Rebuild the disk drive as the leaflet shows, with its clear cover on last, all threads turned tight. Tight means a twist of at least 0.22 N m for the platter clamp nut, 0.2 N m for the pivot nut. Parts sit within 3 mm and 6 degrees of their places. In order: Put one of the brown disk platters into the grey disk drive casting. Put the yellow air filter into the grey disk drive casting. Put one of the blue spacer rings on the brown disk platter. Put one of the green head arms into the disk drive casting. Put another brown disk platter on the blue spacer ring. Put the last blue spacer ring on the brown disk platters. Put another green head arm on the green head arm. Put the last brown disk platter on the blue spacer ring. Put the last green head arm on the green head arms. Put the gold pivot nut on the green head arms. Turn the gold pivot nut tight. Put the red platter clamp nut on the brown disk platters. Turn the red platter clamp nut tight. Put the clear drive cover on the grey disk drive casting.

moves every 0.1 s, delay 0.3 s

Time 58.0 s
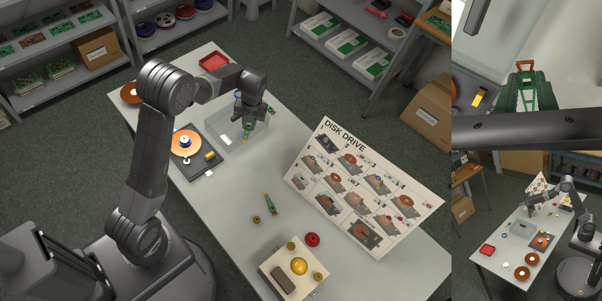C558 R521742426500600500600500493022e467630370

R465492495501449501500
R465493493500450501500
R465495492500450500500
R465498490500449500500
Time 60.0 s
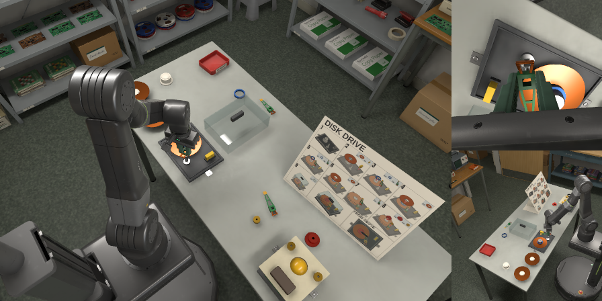C558 R467755406500600500407500537022e443621357

hold
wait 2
R500507499
R499514498
R499516499
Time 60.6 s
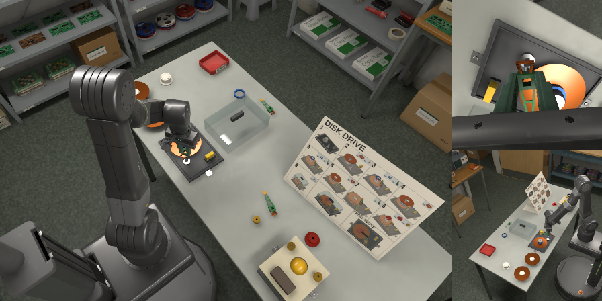C558 R467755405500600500407500537022e443621357

R500516499
R501517499
R501518499
R500518499
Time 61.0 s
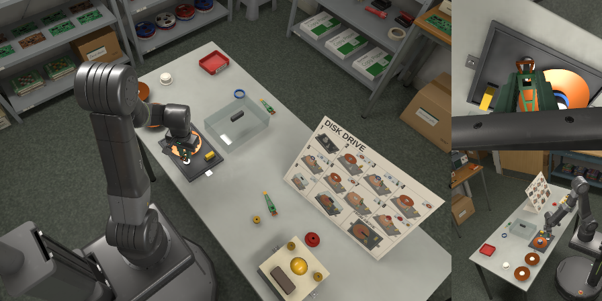C558 R466762405500600500407500537022e444624364

R500516499
R500509499
hold
hold
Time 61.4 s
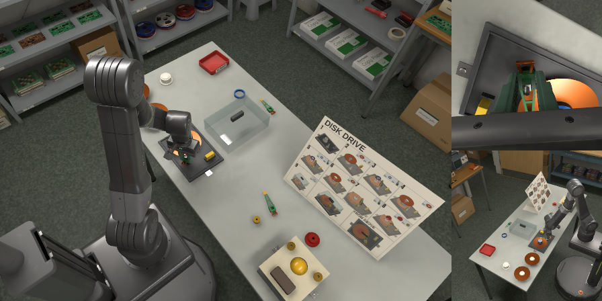C558 R466770405500600500407500537022e445627372

hold
R501500499500500500510
R501500499500500500509
hold
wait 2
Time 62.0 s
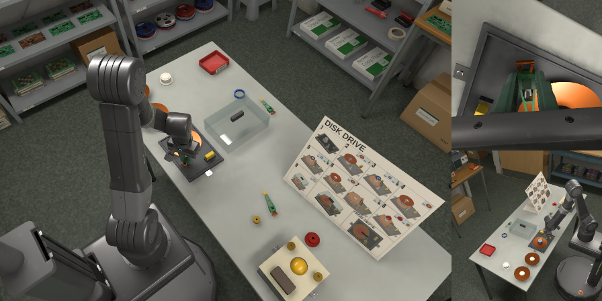C558 R466770405500600500407500537022e446628373

hold
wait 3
R500486499
R499472500500500500485
R496460501499501500500
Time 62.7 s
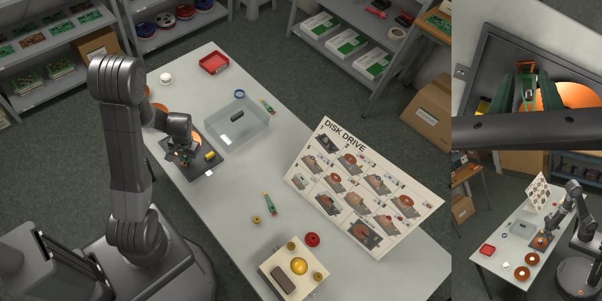C558 R467771405500600500407500537031e446628373

R491454505498504498500
R481459513494512493500
R471469520491519488500
R468479523492524483500
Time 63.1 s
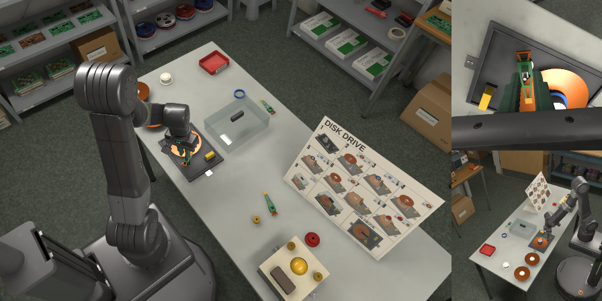C558 R465755406501600498408502540016e442621358

R470486522495526479500
R471491522500525475500
R471493524505525473500
R470494525511524472500
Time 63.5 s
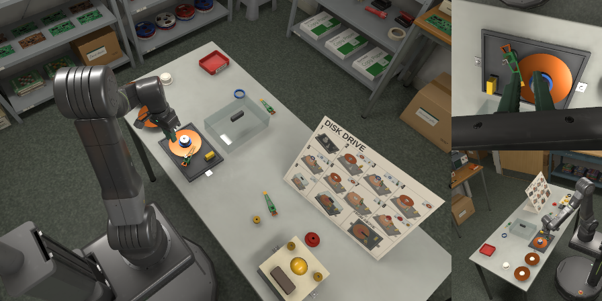C558 R452744416523596484430528566016e433622361

R470495526517522471500
R470497527524520471500
R470498527529518472500
R469498528535515475500
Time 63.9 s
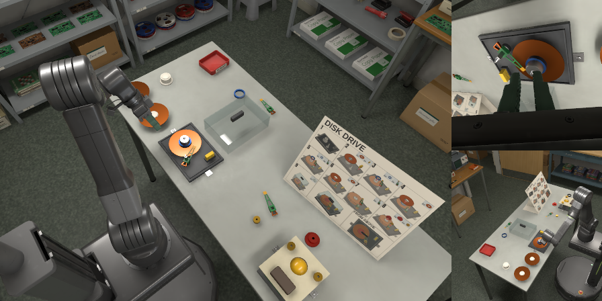C558 R438741427555582484473536589016e418629372

R469499529539511478500
R470500528543508482500
R470501528546504485500
R470501528548501490500
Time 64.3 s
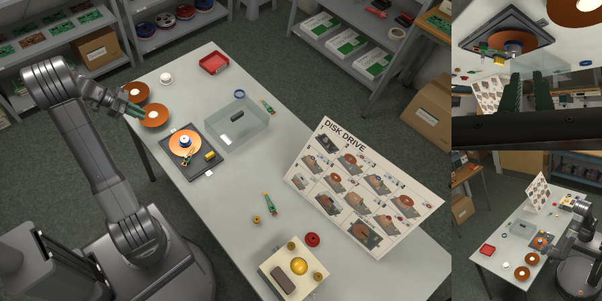C558 R424740440582558504502491600016e401640380

R470502527549497494500
R470502527548493499500
R469503527547491502500
R466506528544489505500
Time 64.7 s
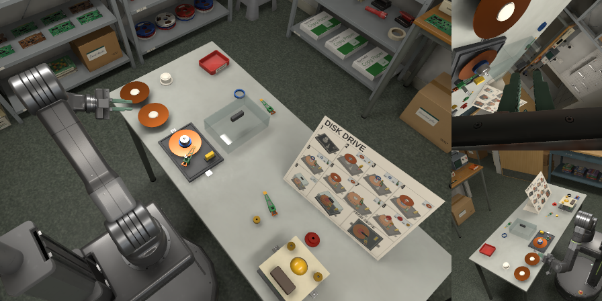C558 R410741452589529534497427569016e387652386

R464508529537488507500
R471507523524492506500
R481506516511496503500
R491503508
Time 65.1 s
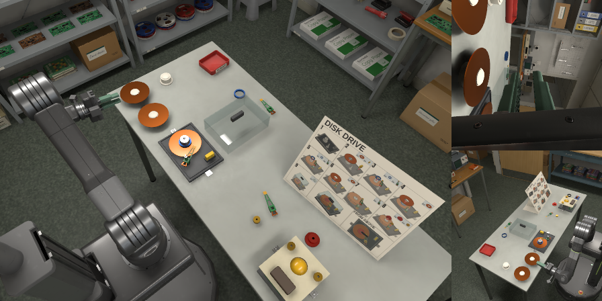C558 R394743465581504559497401510016e378666392

hold
hold
hold
hold
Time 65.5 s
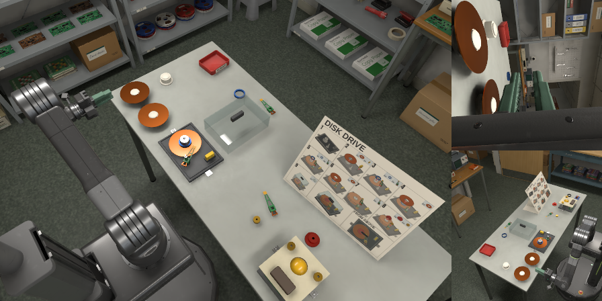C558 R388745469579500562500400500016e376671394

hold
hold
R502499500
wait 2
R501500499
hold
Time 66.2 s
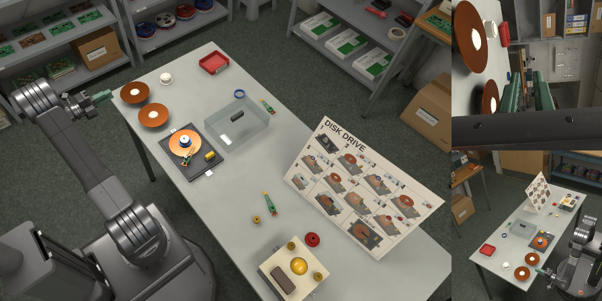C558 R389745469579500562500400500016e376671394

R500505501
R499514505
R497526510
R495537515
R495542517
R497540517
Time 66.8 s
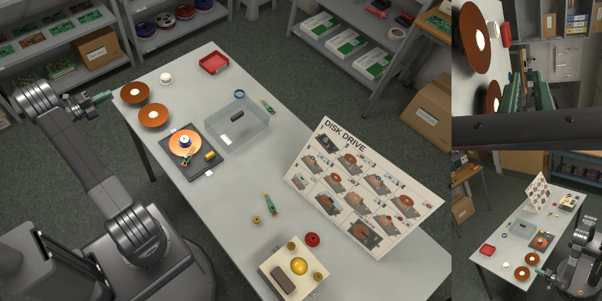C558 R388750471579500562500400500016e374677397

R504528516
R513513516
R517503514
R516500512
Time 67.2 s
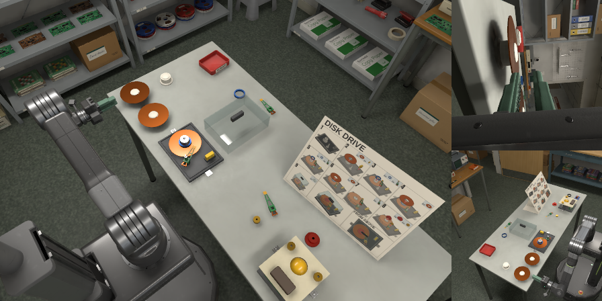C558 R386767478579500561499400500016e372693404

R512500508
hold
hold
R500499499501500500484
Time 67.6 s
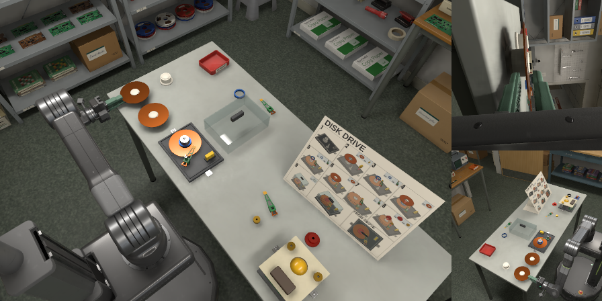C558 R392769484579500561500400500016e377694408

hold
hold
hold
hold
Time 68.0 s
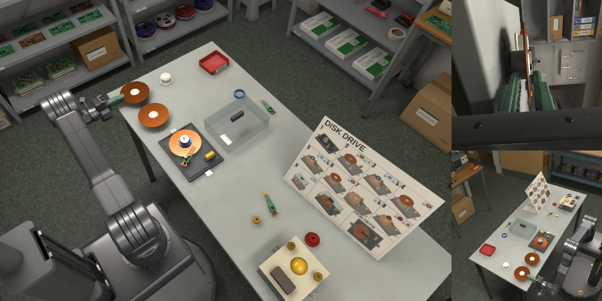C558 R393769485579499561500400500016e377695408

hold
hold
hold
R501486499
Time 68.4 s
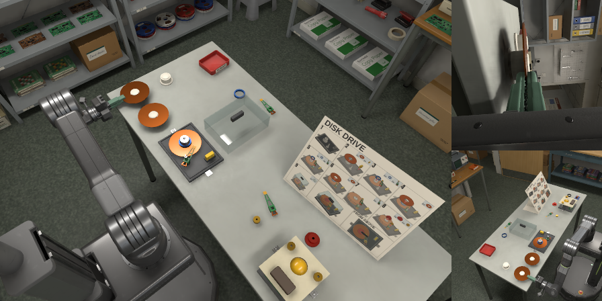C558 R393769485579499562499400500001e377695408

R502472496
R507463482
R512463466
R518470453
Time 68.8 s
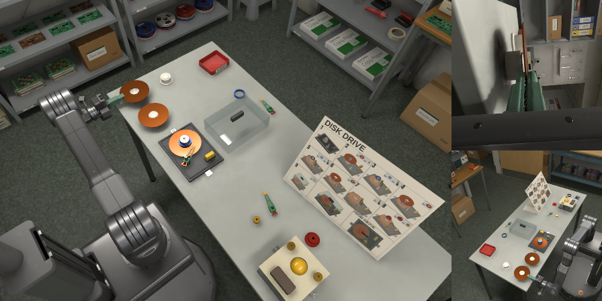C558 R393763484579499562500400500001e378689406

R523479446500500500500
R528485443
R531489442
R534492444
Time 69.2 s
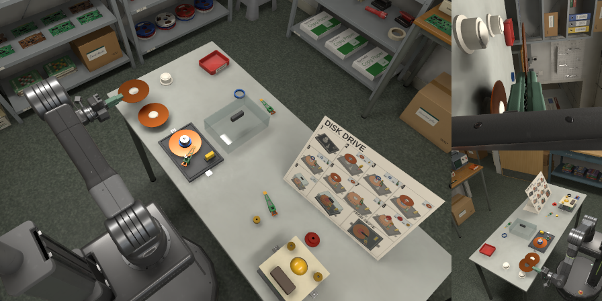C558 R400750466578500562500400500001e380670397

R537494446
R541494448
R544495451
R548496455
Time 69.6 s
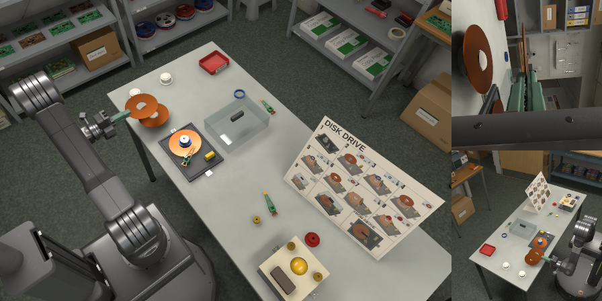C558 R415747441578500562500400500001e382659389

R551498459
R551503462
R547508465
R535509473
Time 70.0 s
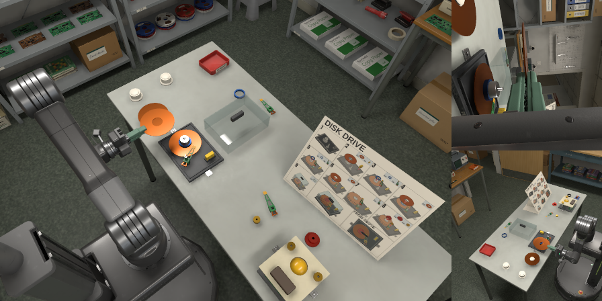C558 R435745421578500562500400500001e386655388

R522509481
R510505489
hold
R501500499
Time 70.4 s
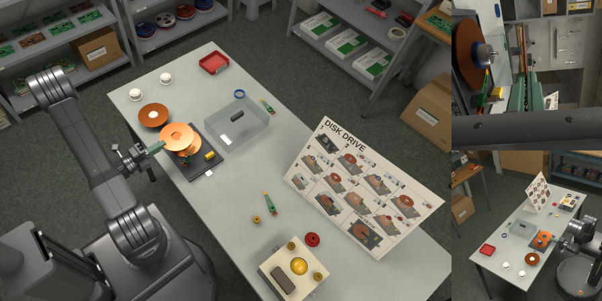C558 R450749410578500562500400500001e389663398

hold
hold
hold
R503509510
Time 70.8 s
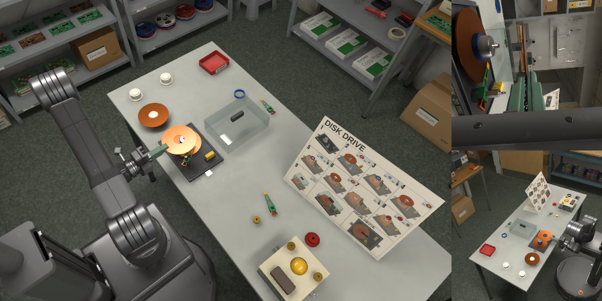C558 R451749409579500562500400500001e389665399

R506518521
R508524524
R507525521
R504522512
R501517503
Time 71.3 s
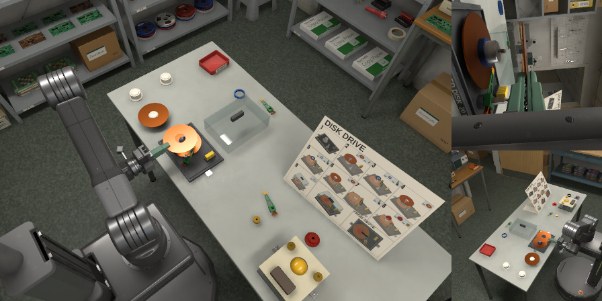C558 R452754415579500561500400500001e395671407

R500512499
R500509499
hold
R501501499
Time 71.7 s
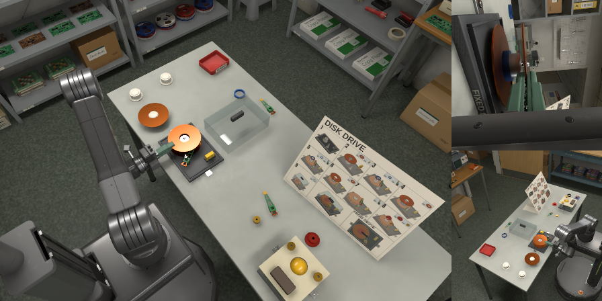C558 R453763419579500562500400500001e397680413

hold
hold
hold
hold
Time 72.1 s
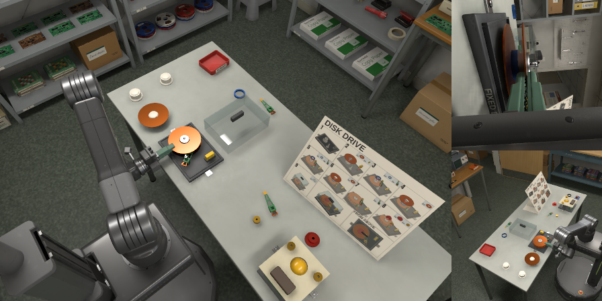C558 R454765419579500562500400500001e397681414

R500499499
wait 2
R500504499
R500507499
R500505499
